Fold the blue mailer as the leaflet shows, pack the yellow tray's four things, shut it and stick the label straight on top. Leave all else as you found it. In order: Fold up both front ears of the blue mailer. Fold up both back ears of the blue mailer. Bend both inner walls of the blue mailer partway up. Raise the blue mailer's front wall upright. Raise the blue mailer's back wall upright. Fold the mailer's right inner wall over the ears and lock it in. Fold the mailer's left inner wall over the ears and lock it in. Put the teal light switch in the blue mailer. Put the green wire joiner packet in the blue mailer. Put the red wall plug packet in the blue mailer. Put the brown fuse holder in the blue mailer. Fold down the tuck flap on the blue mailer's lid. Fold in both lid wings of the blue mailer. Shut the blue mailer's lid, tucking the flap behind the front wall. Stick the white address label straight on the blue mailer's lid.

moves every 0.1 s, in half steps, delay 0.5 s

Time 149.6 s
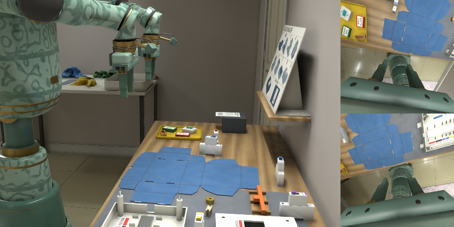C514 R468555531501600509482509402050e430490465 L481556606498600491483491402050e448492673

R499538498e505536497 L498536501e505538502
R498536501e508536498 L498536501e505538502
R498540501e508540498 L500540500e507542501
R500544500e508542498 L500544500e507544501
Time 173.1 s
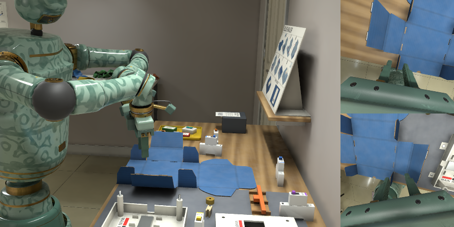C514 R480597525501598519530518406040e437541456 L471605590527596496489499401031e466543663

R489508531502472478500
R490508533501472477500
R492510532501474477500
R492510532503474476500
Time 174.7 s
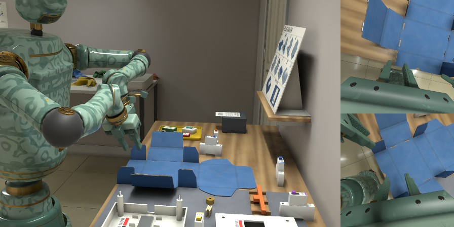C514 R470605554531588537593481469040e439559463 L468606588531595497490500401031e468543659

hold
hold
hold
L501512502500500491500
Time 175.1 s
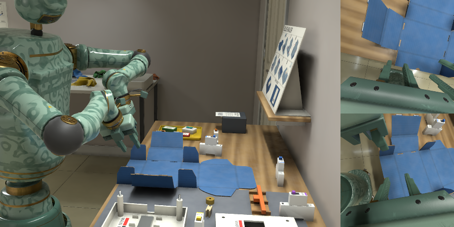C514 R468607561537582544593466487040e438565465 L468606588531595497490500401031e468543659

L504528500499500485494
L511540499498500480500
L517546498497500479500e492554498
L515542499498502480500e489550501
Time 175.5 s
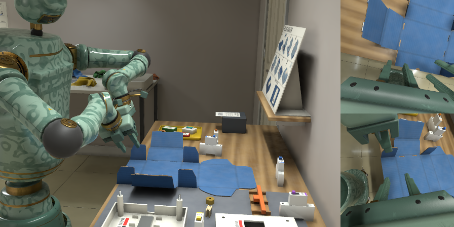C514 R467607562537580547592462491040e438566465 L468606588531595497490500401031e468543659

L512534500499500485500e493534499
L507518501498500492500
hold
R501498502
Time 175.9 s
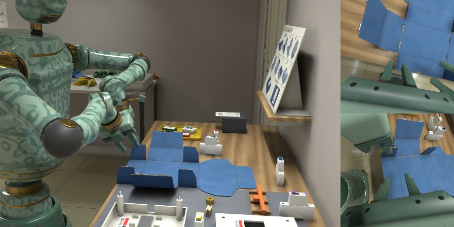C514 R467607562537580547592462491040e438566465 L469612588540592496490500400025e468548658

L497498499500500500475
hold
hold
hold
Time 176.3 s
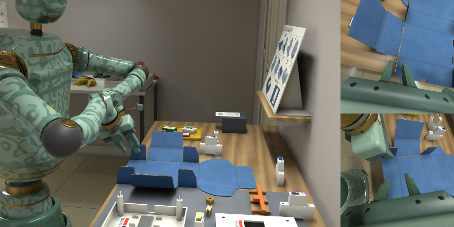C514 R467607562537580547592463491040e438566465 L472619588550587495490500401025e466556658

hold
hold
R498500501 L500498500501500502500
L504496500502500512500
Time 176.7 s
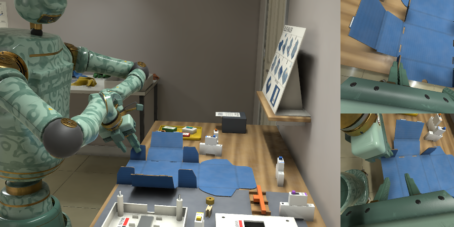C514 R468607563537580547592462491040e438566465 L472619588550587495490500401002e466556658

L509494500504500528500
L512494500503500535500
L513494500503498535500
L512496500505498534500
L512496498505498534500
L512498498503498535500
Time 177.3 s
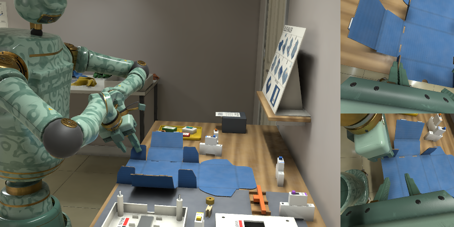C514 R467607563537580547592462491040e438566465 L473619588543590496489501401002e466554658

R499498503 L513498500503500535500
L512500500503500535500
L511502499505500534500
L512502498505500534500
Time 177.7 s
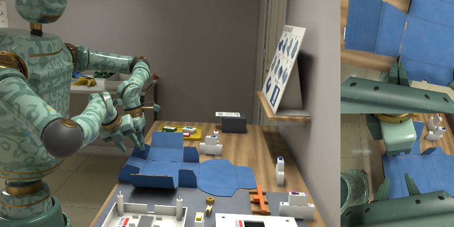C514 R467607563537580547592462491040e438566465 L476617588519598499489501401002e467550659

L513504500505498534500
L512506500505498534500
L512506500505500534500
L511508499507500533500
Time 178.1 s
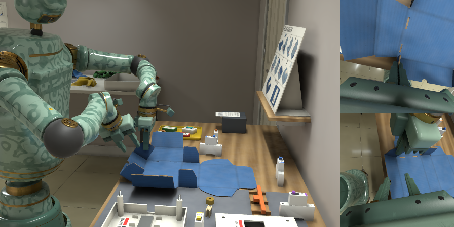C514 R467607563537580547592462491040e438566466 L479617587492600500489500401002e468548657

R501502502500500500490 L511508499507500533500
R507514508 L512510500504500532500
R511526517 L512510500505498529500
R518540524 L504508500502500517500
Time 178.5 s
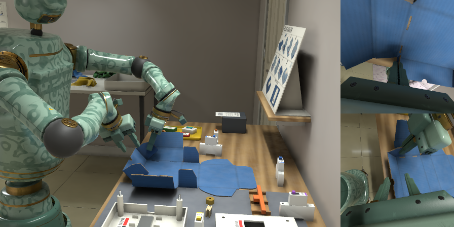C514 R467607563537580547592462491040e438566466 L481617587466594503490500401002e470549650

R523548529 L500506500502500504500
R519542526 L498504501
R515532519
R508518510
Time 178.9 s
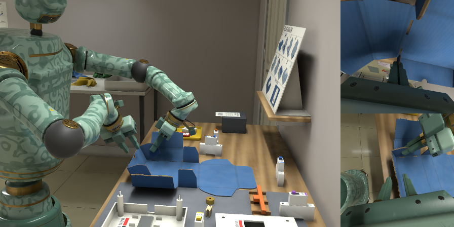C514 R468610564537580547592463491030e438567466 L484618587443582505490499401002e471551638

R502504504
hold
R500498500500500500470
hold
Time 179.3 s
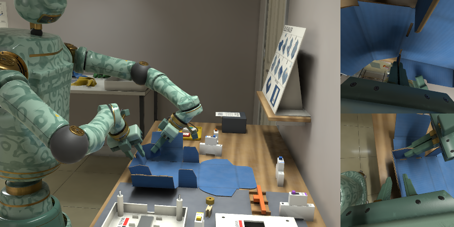C514 R473619570537580547592463491030e439573472 L485618586439579506490499401002e472553633

hold
hold
hold
hold
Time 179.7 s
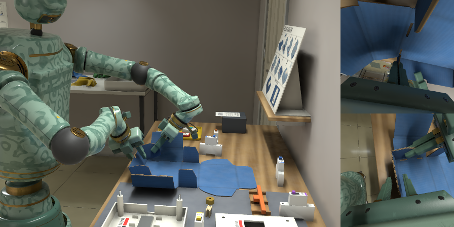C514 R473620571537580547592462491029e439574474 L485618586439579506489500401002e472553633

L500500500500500500500
hold
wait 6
L500500500500500500518
hold
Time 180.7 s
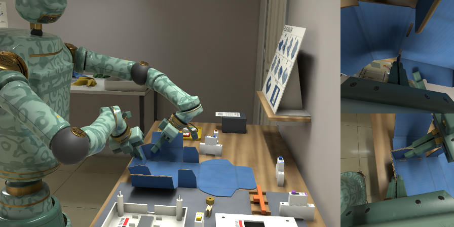C514 R474620571538580547592462491002e439574474 L485618586438579506489499401002e472553633

hold
L498498501
L498496501501500497500
L500492500500498488500
L503484501499498478500
L504474503497500470500
L505466502497500465500
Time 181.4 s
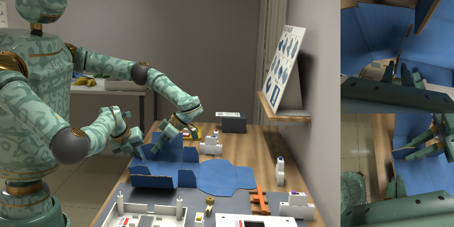C514 R474620571538580547592462491002e439574474 L485618586438578506489499401020e472553633

L509464500496500463500
L514464497495504466500
L524466498495514473500
R500500500500500504500 L536466499497524481500
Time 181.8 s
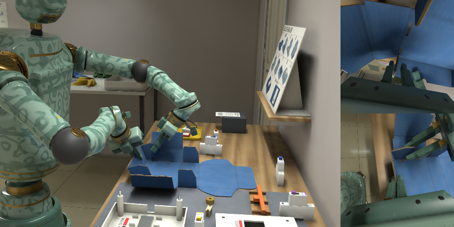C514 R474620571538580547592462491002e439574474 L485616586445584506490500401020e472550637

R502500499500500513500 L547470499497530486500
R504498500502500524500 L554476498496534489540
R509498500502500529500 L554482498496536489540
R507500501502500529500 L545490498497536490540
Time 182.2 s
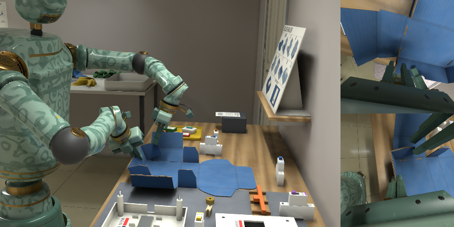C514 R474620571538580547592462491002e439574474 L487609586470595503489500401020e471543647

R506500499502500529500 L530496497497536495540
R506500499502500529500 L519500497495536498539
R506500499503500526500 L513502500495536498500
R504500500503500521500 L513502500496536500500
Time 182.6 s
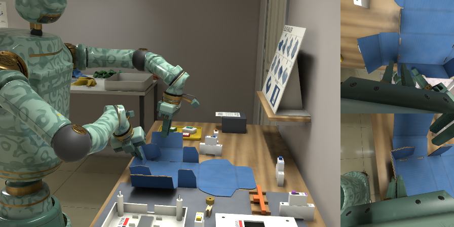C514 R474620571530583547595471491002e441572474 L497602586483598505467499405032e472540646

R503500501 L512502498496536500500
L511504496496536500500
L512504498496536500500
L512504498493536499500
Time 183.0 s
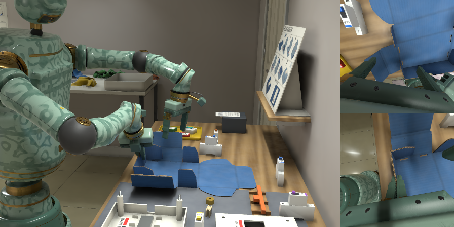C514 R476619570512586549599492491002e444567476 L505601585488599506443498418110e472542643

L514504497493536499500
L514506497496536500500
L512506498496536500500
R498500501499500503500 L512504498495538498500
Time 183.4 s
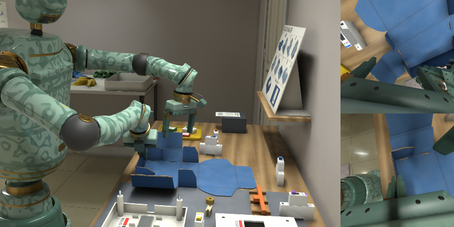C514 R477619570504586550600501490002e445566477 L508602585489599505422495437110e472545641

L512506498495536498500
L511506496496536500500
L510506497496536500500
L510512497496534500500
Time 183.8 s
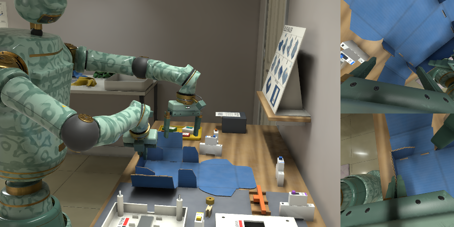C514 R477619570504586550600501490002e445567477 L511603584490599504408492462110e472548639

L509528500496526500500
L504544500497516499500
L500550500
L500542500
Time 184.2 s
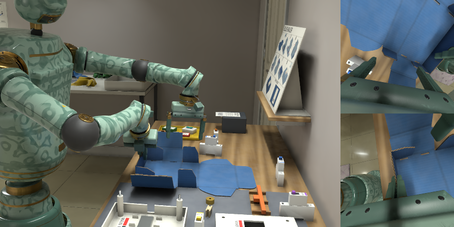C514 R477619571504586550600501490002e445567477 L514605584491600502401491490110e472551637

L497524499
hold
hold
L500498500
